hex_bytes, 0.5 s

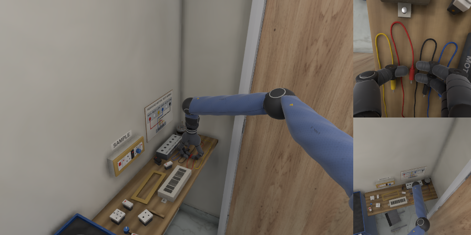R 86 809 1024, -1 100 0, -89 -1 45, 15, tips 0 -20 159, 15 18 160, -15 17 159. Base. Camera 1663, 0 47 88, 100 -1 0

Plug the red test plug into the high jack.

8017FF7C9800800800FFF80087680780076A7F380076E7F3800800800
